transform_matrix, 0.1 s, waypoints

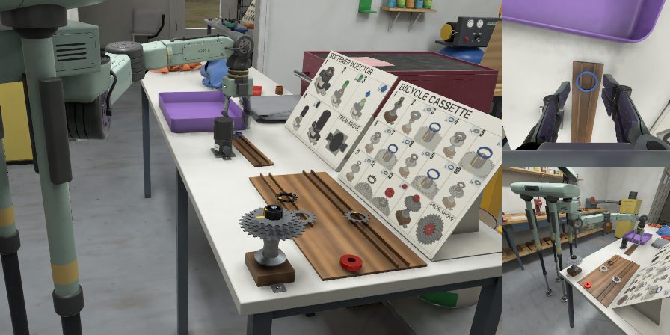R 847 183 853, 0 0 -100, 94 -34 0, 55. Base. Camera -237 -908 1322, 68 63 -37, 70 -72 5
matrix: 0.343 0.939 -0.001 0.847 0.939 -0.343 0.003 0.183 0.002 -0.002 -1.000 0.853; gripper: 0.055
base: 0.000 0.000 0.000

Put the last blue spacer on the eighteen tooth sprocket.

matrix: 0.343 0.939 -0.001 0.848 0.939 -0.343 0.002 0.182 0.002 -0.002 -1.000 0.843
